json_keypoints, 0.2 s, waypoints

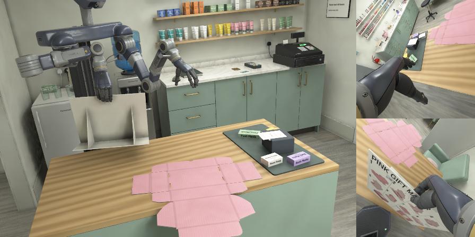R 395 -223 1162, -21 14 -97, 80 -55 -25, 0, tips 16 40 124, 20 52 125, 4 51 124, -13 47 121, -27 48 109. L 562 169 1149, 0 0 -100, -100 0 0, 96, tips 15 12 123, 21 -106 124, 4 -106 125, -13 -107 122, -28 -104 102. Base. Camera 1522 -1089 1555, -59 72 -35, 79 61 -8
{"right": {"points": [420.2, -239.9, 1278.2, 386.9, -217.4, 1164.7, 402.8, -228.4, 1159.6], "thumb": [16.4, 40.1, 124.0], "index": [20.3, 52.4, 125.4], "middle": [4.1, 50.5, 123.7], "ring": [-12.8, 47.4, 121.3], "little": [-26.8, 48.4, 108.5]}, "left": {"points": [562.2, 168.6, 1268.7, 503.8, 168.6, 1148.9, 619.8, 168.6, 1148.5], "thumb": [15.0, 12.0, 123.1], "index": [21.1, -105.7, 124.2], "middle": [4.0, -106.2, 125.3], "ring": [-12.6, -106.9, 121.5], "little": [-28.2, -104.4, 102.2]}, "base": [0.0, 0.0, 0.000]}

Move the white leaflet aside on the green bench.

{"right": {"points": [427.7, -271.7, 1282.3, 391.1, -254.3, 1168.9, 408.7, -262.9, 1163.7], "thumb": [19.4, 77.5, 103.0], "index": [19.2, 28.1, 112.3], "middle": [4.7, 44.0, 119.6], "ring": [-11.7, 43.6, 119.2], "little": [-26.9, 49.1, 108.5]}, "left": {"points": [561.6, 168.3, 1269.4, 503.4, 168.3, 1149.5, 619.4, 168.4, 1149.3]}, "base": [0.0, -0.1, 0.000]}
